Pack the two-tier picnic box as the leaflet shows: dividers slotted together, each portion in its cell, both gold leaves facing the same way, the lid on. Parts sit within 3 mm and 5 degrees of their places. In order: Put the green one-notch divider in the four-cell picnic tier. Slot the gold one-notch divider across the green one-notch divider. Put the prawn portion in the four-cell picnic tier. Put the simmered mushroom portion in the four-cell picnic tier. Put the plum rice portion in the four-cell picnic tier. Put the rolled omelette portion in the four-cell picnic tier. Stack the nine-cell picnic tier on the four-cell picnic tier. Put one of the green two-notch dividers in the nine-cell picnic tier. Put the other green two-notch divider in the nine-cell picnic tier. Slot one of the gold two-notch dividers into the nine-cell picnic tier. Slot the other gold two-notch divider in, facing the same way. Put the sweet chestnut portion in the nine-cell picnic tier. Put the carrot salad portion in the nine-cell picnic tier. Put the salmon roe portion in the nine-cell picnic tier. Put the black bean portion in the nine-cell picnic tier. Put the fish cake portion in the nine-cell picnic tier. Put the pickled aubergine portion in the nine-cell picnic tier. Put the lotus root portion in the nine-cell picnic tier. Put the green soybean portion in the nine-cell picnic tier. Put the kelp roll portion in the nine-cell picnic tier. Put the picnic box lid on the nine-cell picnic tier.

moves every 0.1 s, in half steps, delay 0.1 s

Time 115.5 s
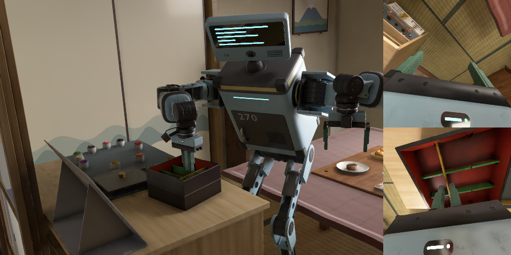C516 R491624572500600500426500567014e471572648 L624611553500600500593500463110e690577585

R491464547500474500500
R491486556501466498500
R490500559502464499500
R489504563502464501500
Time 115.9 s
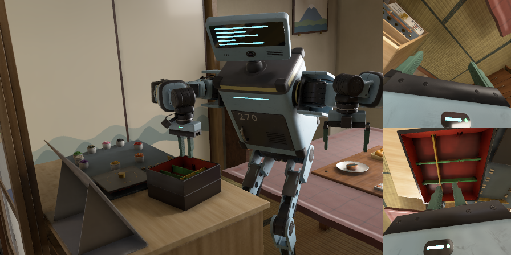C516 R490617583500600499414500550026e462570657 L624611553500600500593500463110e690577585

R490506566500462500500
R490506566501462498500
R488506565501464498500
R489506563501464498500
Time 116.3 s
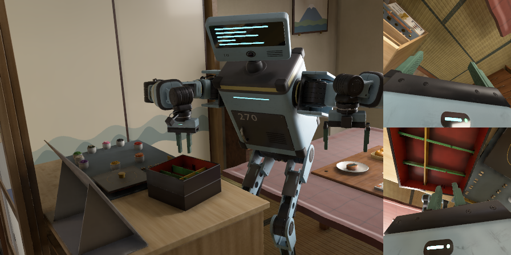C516 R487618597500600499403500525026e453571668 L624611553500600500593500463110e690577585

R490506566502462501500
R490504566502462501500
R489504563500464500500
R489506563501464498500
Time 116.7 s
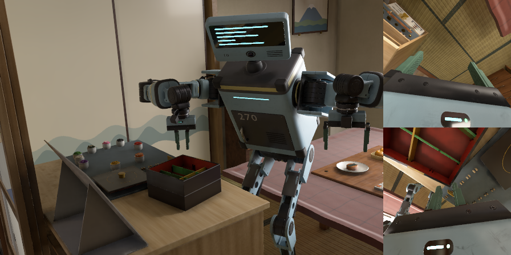C516 R485619609500600500400500500026e448572677 L624611553500600500593500463110e690577585

R491506564502464499500
R491506564502464501500
R490508566500462500500e483500562
R489510563501464498500
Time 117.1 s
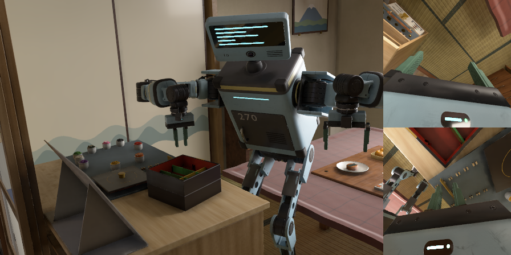C516 R483621625500600500405499469026e443574693 L624611553500600500593500463110e690577585

R490510559501466498500
R492512552500470500500
R494508538502478501500
R496504522502486501500
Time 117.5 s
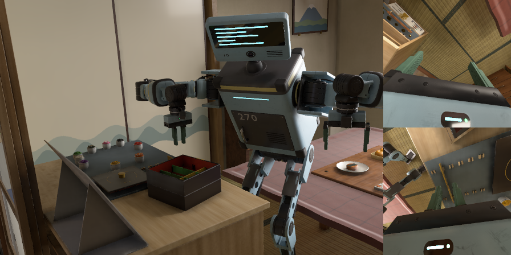C516 R481623637500600499415500447026e441575704 L624611553500600500593500463110e690577585

R499502510
hold
R500500500
hold
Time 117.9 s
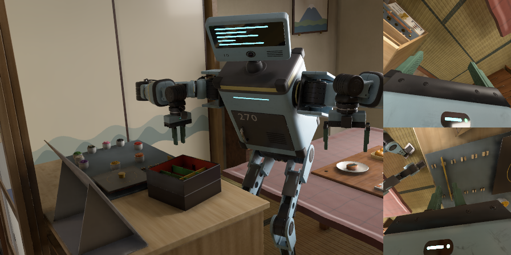C516 R480624639500600500417500444026e441575705 L624611553500600500593500463110e690577585

hold
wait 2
R499510504
R495524509
R491546518
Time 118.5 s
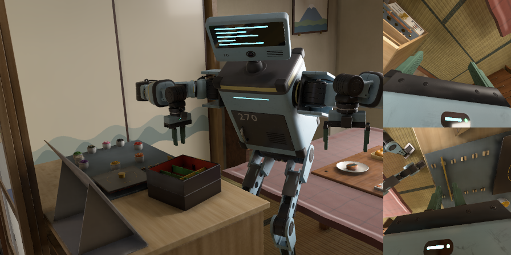C516 R480626640500600500417500444026e441577706 L624611553500600500593500463110e690577585

R489562524
R488572528
R489574526
R493566517e500520521
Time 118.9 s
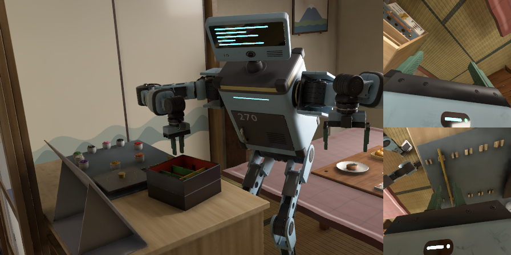C516 R477641645500600500417500444026e440583713 L624611553500600500593500463110e690577585

R496552505
R498534499
R500522500
hold
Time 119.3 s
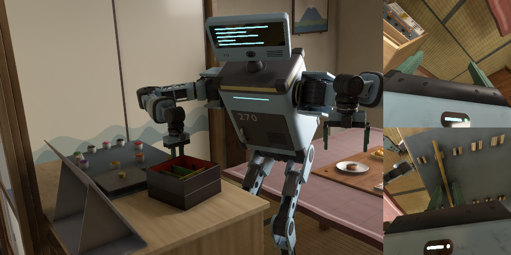C516 R477649646500600500417500444026e441586714 L624611553500600500593500463110e690577585

hold
R500500500500500500474
hold
hold
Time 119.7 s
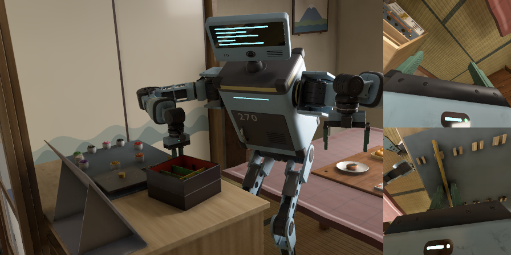C516 R477650646500600500417500444004e441586714 L624611553500600500593500463110e690577585

hold
hold
hold
R500488500
R501470498
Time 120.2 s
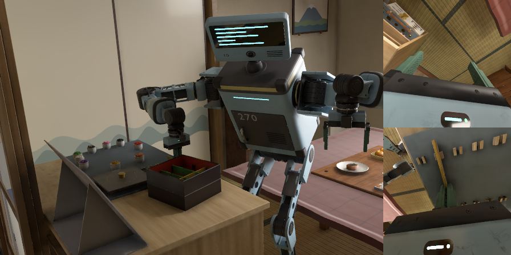C516 R477649646500600500417500444003e441586714 L624611553500600500593500463110e690577585

R501444498
R499422496500502500500
R501414488500514500500
R501416480500526500500e500460477
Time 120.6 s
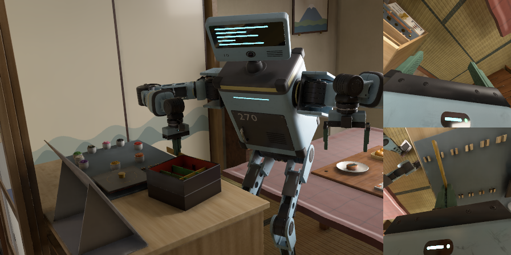C516 R477634645500600500415500447003e440580713 L624611553500600500593500463110e690577585

R501428467500534500500
R502442455500536500500
R504466441502536501500
R504482426500538500500
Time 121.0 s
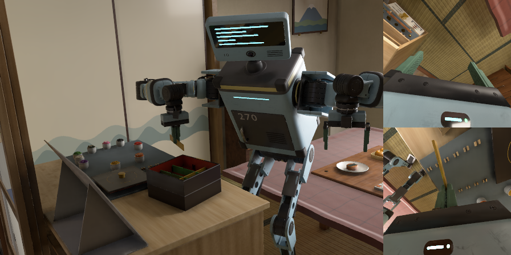C516 R478622637500600500405500468003e441575707 L624611553500600500593500463110e690577585

R502494418500538500500
R503500416500538500500
R505502414499538502500e520492429
R505502414498538501500e524492430
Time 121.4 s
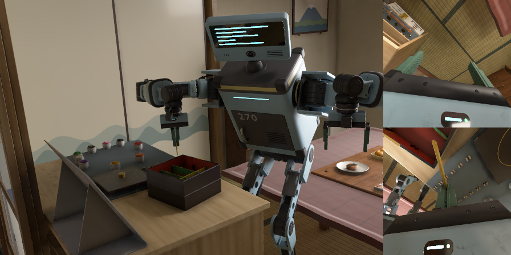C516 R478620620501600501400501496003e443574690 L624611553500600500593500463110e690577585

R503500414498536501500e527496431
R503500414499536502500e531498432
R505500414500538500500e539492428
R504502416500538500500e543494429
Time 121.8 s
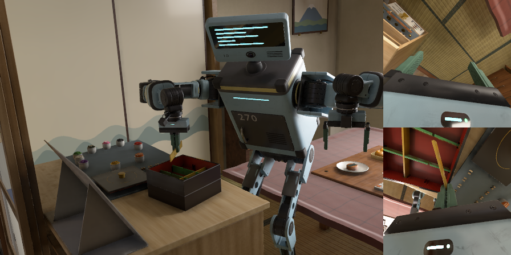C516 R479620601500600501403500525003e450572674 L624611553500600500593500463110e690578585

R503500422498532501500e542496437
R504504435498528501500e537502448
R501500452498522501500
R501502473500512500500
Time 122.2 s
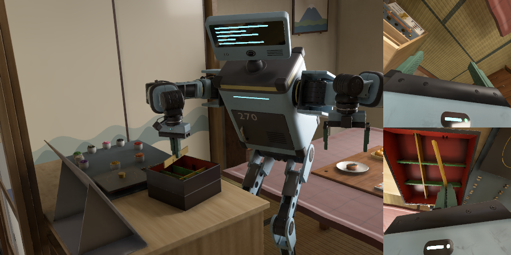C516 R480620585500600500412500547003e459571660 L624612553500600500593500463110e690577585

R500496485
R499500496500502500500
hold
hold
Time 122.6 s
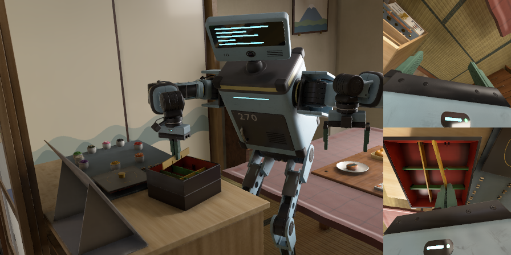C516 R480620582500600500414500550003e461572657 L624611553500600500593500463110e690577585

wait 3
R500506500
R499514498
R499516498
R500516500
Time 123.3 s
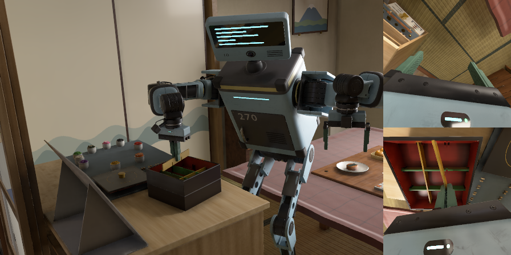C516 R480622582500600500414500550003e461573657 L624611553500600500593500463110e690577585

R502518501500506500500
R500520500500514500500
R500520500499522502500
R500520500499528502500
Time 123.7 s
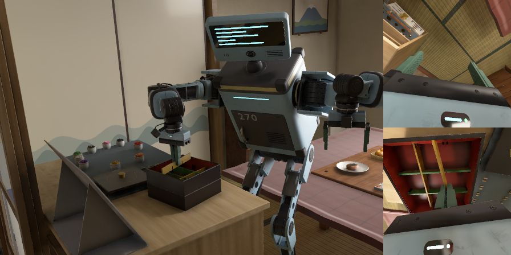C516 R480627582500600500419500559003e461575657 L624611553500600500593500463110e690577585

R500520500500524500500
R499520502500514500500
R499522502500506500500
R500524500
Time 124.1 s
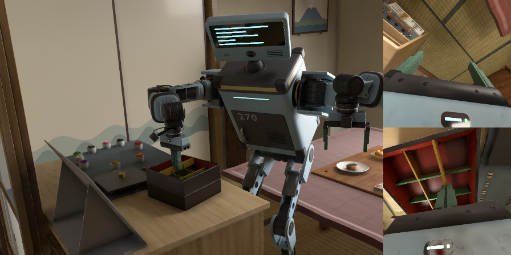C516 R480631582500600500427500568003e461577657 L624611553500600500593500463110e690577585

R501524498
R500522500
R500518500
R500512500
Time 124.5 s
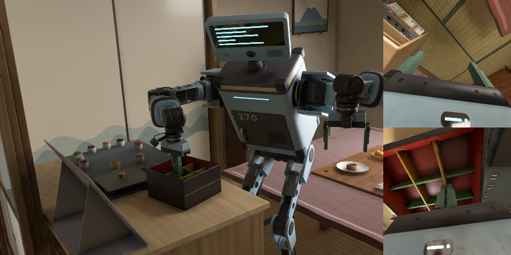C516 R480636582500600500427500568003e461580657 L624611553500600500593500463110e690577585

R500506500
hold
hold
R500500500
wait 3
R500500500500500500515
R500500500500500500511
hold
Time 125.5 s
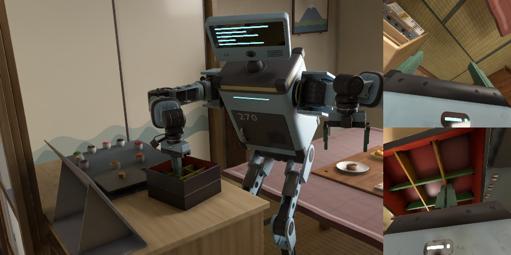C516 R480636582500600500427500568010e461580657 L624611553500600500593500463110e690577585

hold
hold
hold
R500490500
R500476500
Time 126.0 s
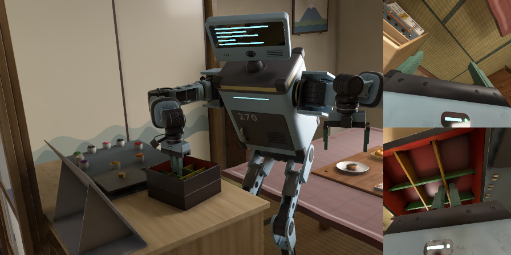C516 R480635582500600500427500568014e461579657 L624611553500600500593500463110e690577585

R500448500
R498424501
R484420512500494500500
R467432528500486500540
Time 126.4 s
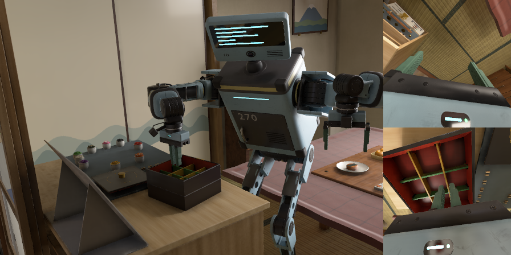C516 R480623583500600500426500568014e461575658 L624611553500600500593500463110e690577585

R443464549500478500540
R427498563500470500537
R421514569501466498500
R421516569501466498500
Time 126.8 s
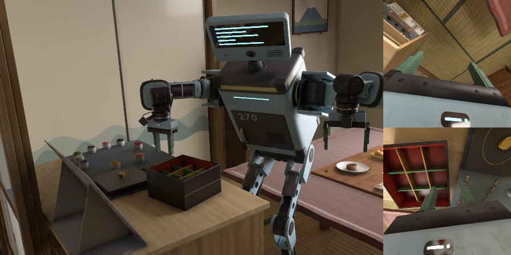C516 R466618594500600500415500553058e454571668 L624611553500600500593500463110e690577585

R421516569500468500500
R421518569500468500500
R421516569502468501500
R421516569502468501500e479504567
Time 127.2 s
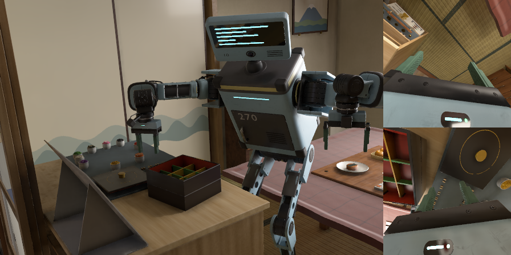C516 R449621609500600499405500530059e445574684 L624611553500600500593500463110e690577585

R421516569500466500500e483500570
R421516569500466500500
R421516569500468500500
R421516569501468498500
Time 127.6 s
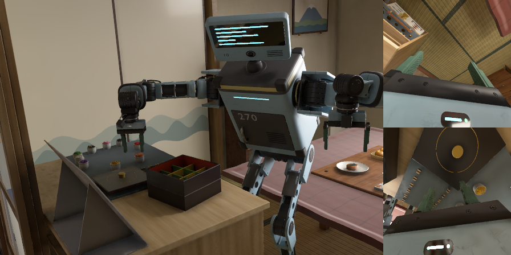C516 R429625626500600500400500503059e441576703 L624611553500600500593500463110e690577585

R421516567501468498500
R421516567500468500500
R430514559499470502500
R443510549500476500500
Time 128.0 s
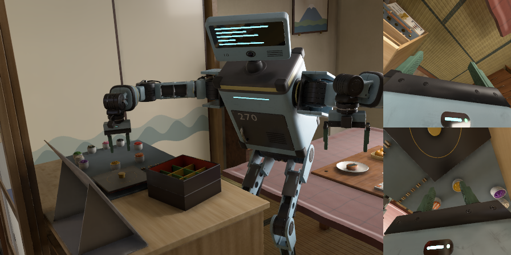C516 R413628640500600500402500479059e440578713 L624611553500600500593500463110e690577585

R461508535500484500500
R478504521500490500500
R489502509
hold
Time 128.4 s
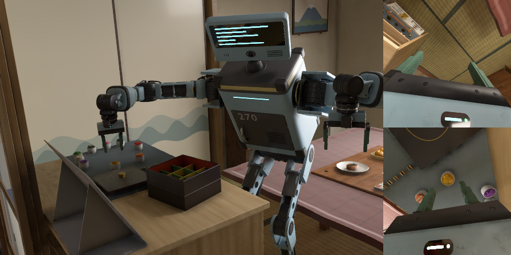C516 R407630646500600500404500471059e440578716 L624611553500600500593500463110e690577585

hold
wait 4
R500510500
R500522500
R499540502
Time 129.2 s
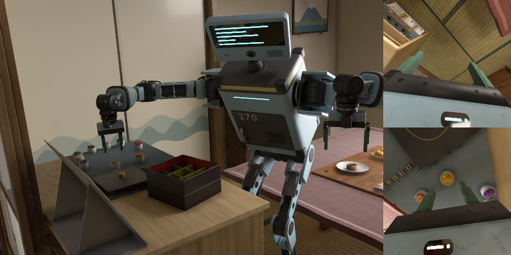C516 R407630646500600500404500471059e440579716 L624611553500600500593500463110e690577585

R499554502
R499556502
R500546500e501508498
R500532500
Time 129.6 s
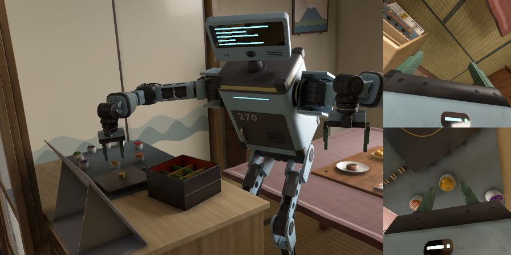C516 R407642646500600500404500471059e441582715 L624611553500600500593500463110e690577585

R500518500
R500510500
hold
R500500500
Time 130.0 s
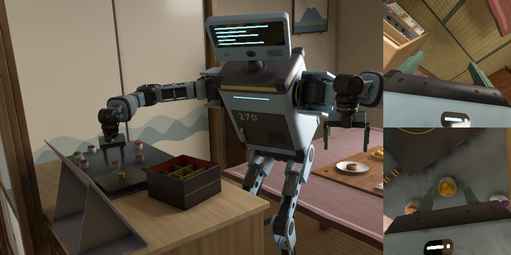C516 R407645646500600500404500471059e441583715 L624611553500600500593500463110e690577585

R500500500500500500480
hold
hold
hold
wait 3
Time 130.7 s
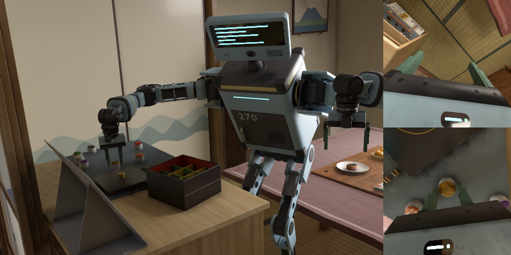C516 R407645646500600500404500471043e441583715 L624611553500600500593500463110e690577585

hold
R500488500
R500472500
R500448500
R505428497
